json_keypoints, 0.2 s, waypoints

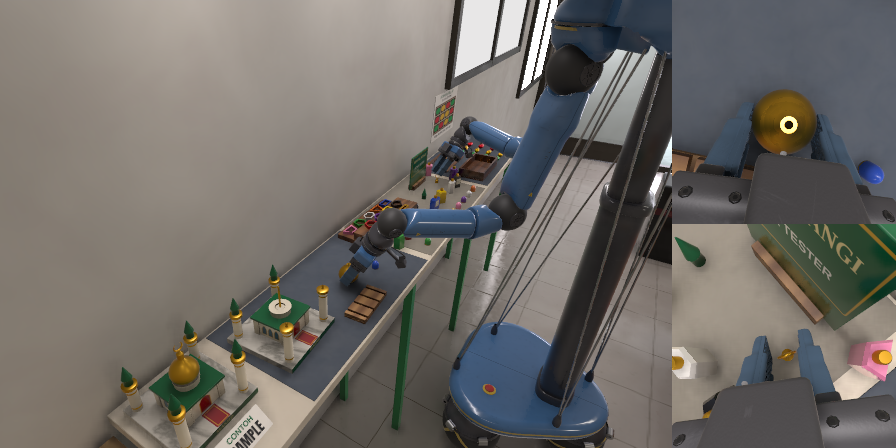R 531 -275 55, 32 51 -80, 87 -50 3, 27. L 475 521 38, 49 6 -87, 13 -99 0, 56. Base. Camera -18 1337 754, 48 -72 -50, -84 -55 -1
{"right": {"points": [492.8, -336.7, 150.3, 510.5, -263.4, 54.0, 551.5, -287.0, 55.2]}, "left": {"points": [415.6, 513.2, 142.2, 479.9, 482.9, 38.3, 470.0, 558.2, 38.0]}, "base": [0.0, 0.0, 0.000]}

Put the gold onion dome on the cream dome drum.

{"right": {"points": [488.7, -332.2, 159.4, 513.0, -262.3, 62.0, 551.1, -290.4, 62.9]}, "left": {"points": [417.0, 516.9, 190.9, 482.1, 495.2, 87.0, 469.4, 560.5, 86.7]}}
